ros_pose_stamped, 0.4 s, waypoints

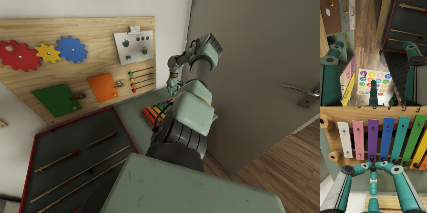R 139 -769 111, 1 0 -100, 92 40 1, 9, tips 0 -13 146, 11 6 146, -10 6 145. L 577 117 291, 0 0 -100, 0 -100 0, 142, tips 0 82 147, 71 -41 147, -71 -41 147. Base. Head -75 41. Camera 46 -84 591, 20 -72 -66, -96 -27 0
right_pose: {position: {x: 0.1395, y: -0.7689, z: 0.1114}, orientation: {x: 0.547, y: 0.837, z: 0.003, w: 0.002}}
right_gripper: {position: 0.0087}
right_thumb: {thumb_x: 0.0000, thumb_y: -0.0132, thumb_z: 0.1461}
right_index: {index_x: 0.0105, index_y: 0.0058, index_z: 0.1459}
right_middle: {middle_x: -0.0102, middle_y: 0.0061, middle_z: 0.1453}
left_pose: {position: {x: 0.5774, y: 0.1167, z: 0.2908}, orientation: {x: -1.000, y: 0.000, z: 0.001, w: 0.001}}
left_gripper: {position: 0.1421}
left_thumb: {thumb_x: 0.0000, thumb_y: 0.0820, thumb_z: 0.1466}
left_index: {index_x: 0.0711, index_y: -0.0410, index_z: 0.1465}
left_middle: {middle_x: -0.0711, middle_y: -0.0410, middle_z: 0.1465}
base: {forward: 0.0000, left: 0.0000, turn_left: 0.000}
head: {pan: -1.301, tilt: 0.723}

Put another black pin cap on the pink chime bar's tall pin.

right_pose: {position: {x: 0.1036, y: -0.7963, z: 0.0836}, orientation: {x: 0.536, y: 0.844, z: 0.003, w: 0.002}}
right_gripper: {position: 0.0000}
right_thumb: {thumb_x: 0.0000, thumb_y: 0.0030, thumb_z: 0.1371}
right_index: {index_x: -0.0068, index_y: -0.0077, index_z: 0.1339}
right_middle: {middle_x: 0.0058, middle_y: -0.0048, middle_z: 0.1343}
left_pose: {position: {x: 0.5774, y: 0.1169, z: 0.2908}, orientation: {x: -1.000, y: 0.000, z: 0.001, w: 0.001}}
base: {forward: 0.0001, left: 0.0001, turn_left: 0.000}
head: {pan: -1.299, tilt: 0.724}
